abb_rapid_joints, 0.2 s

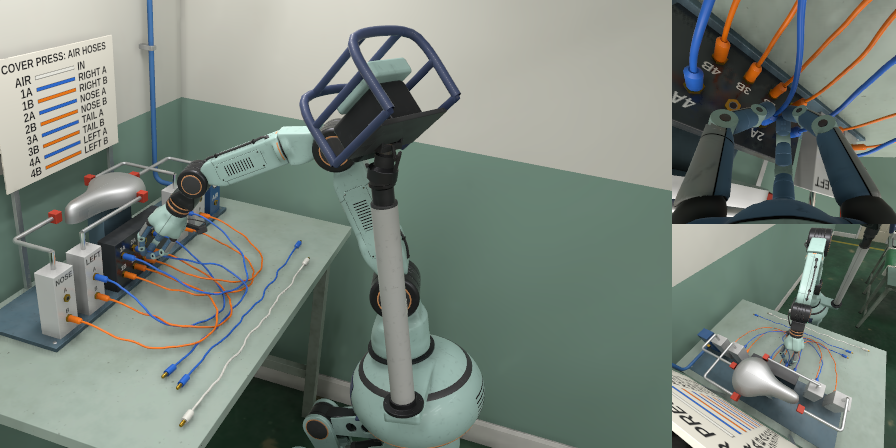R joints -9 9 96 -3 32 -89, 590 91 110, 49 8 -87, -17 98 -1, 7, tips 0 -20 147, 6 2 148, -7 3 148. Torso joints 84. Base. Camera -206 1296 919, 23 -87 -44, -95 -30 10
MoveAbsJ [-9.2,9.3,96.1,-3.3,31.8,-89.4], vmax, fine, tool0;
g_MoveTo 7.0;
Set_thumb [0.0,-20.4,146.9];
Set_index [6.4,2.5,147.7];
Set_middle [-6.8,2.8,148.0];
Set_torso [84.0];
Set_base [0.0,0.0,0.0];

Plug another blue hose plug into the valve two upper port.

MoveAbsJ [-9.1,9.4,96.0,-3.2,31.9,-89.6], vmax, fine, tool0;
g_MoveTo 0.0;
Set_thumb [0.0,-14.4,146.9];
Set_index [3.3,1.9,146.5];
Set_middle [-3.5,2.3,146.5];
Set_base [0.2,0.0,0.0];
